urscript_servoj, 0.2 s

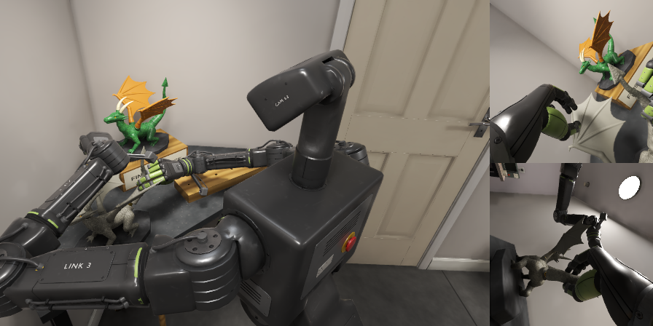R joints 60 22 -80 57 0 61 24, 547 55 133, 37 88 -29, -54 45 71, 14, tips 15 33 124, 24 64 126, 6 60 125, -11 43 56, -22 42 51. L joints 78 49 -73 115 28 -62 48, 590 152 251, 55 7 -83, -79 38 -49, 21, tips 16 -28 124, 24 -65 125, 7 -65 125, -10 -40 66, -22 -39 60. Torso joints 401. Base. Camera -202 431 771, 55 -62 -55, -71 -70 8
servoj([1.0558, 0.3789, -1.3953, 1.0032, 0.0023, 1.0667, 0.4162]) # right
rq_move(218) # right
set_thumb([0.015, 0.033, 0.124]) # right
set_index([0.024, 0.064, 0.126]) # right
set_middle([0.006, 0.060, 0.125]) # right
set_ring([-0.011, 0.043, 0.056]) # right
set_little([-0.022, 0.042, 0.051]) # right
servoj([1.3575, 0.8482, -1.2762, 2.0012, 0.4810, -1.0746, 0.8382]) # left
rq_move(198) # left
set_thumb([0.016, -0.028, 0.124]) # left
set_index([0.024, -0.065, 0.125]) # left
set_middle([0.007, -0.065, 0.125]) # left
set_ring([-0.010, -0.040, 0.066]) # left
set_little([-0.022, -0.039, 0.060]) # left
set_torso([0.401])
set_base([0.000, 0.000, 0.0000])

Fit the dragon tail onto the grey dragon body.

servoj([1.0578, 0.3797, -1.3979, 1.0086, -0.0004, 1.0593, 0.4186]) # right
rq_move(254) # right
set_thumb([0.018, 0.052, 0.117]) # right
set_index([0.022, 0.053, 0.122]) # right
set_middle([0.005, 0.052, 0.121]) # right
set_ring([-0.011, 0.044, 0.055]) # right
set_little([-0.021, 0.041, 0.051]) # right
servoj([1.3578, 0.8482, -1.2763, 2.0006, 0.4821, -1.0743, 0.8375]) # left
rq_move(197) # left
set_thumb([0.016, -0.029, 0.124]) # left
set_ring([-0.010, -0.041, 0.066]) # left
set_little([-0.021, -0.039, 0.060]) # left
set_base([0.000, 0.000, 0.0002])
